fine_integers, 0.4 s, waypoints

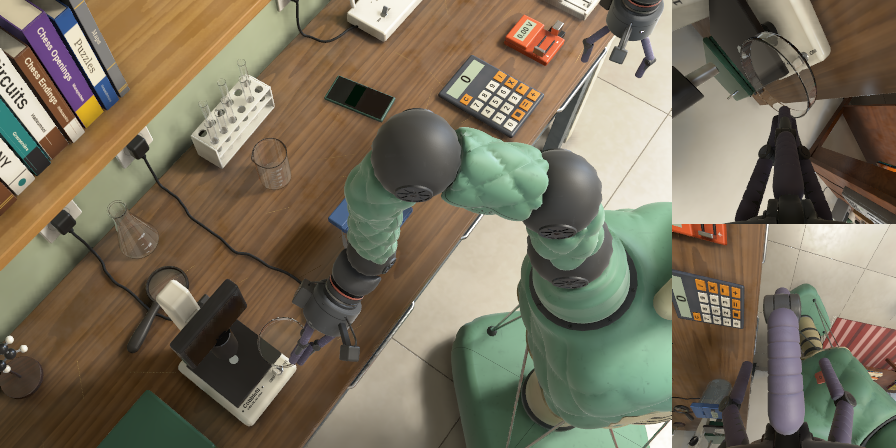R 460 -58 220, 0 0 -100, 0 -100 0, 102. L -1 599 137, -42 59 -69, 40 -57 -72, 4. Camera -350 515 1366, 43 -1 -90, -13 -99 -5
46017,-5773,22011,31407,8,-38,10193,-86,59903,13650,-22476,-7141,3053,393

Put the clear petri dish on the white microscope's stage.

46026,-5755,22016,31414,9,-22,10197,-1303,67096,12947,-22487,-7152,3053,0
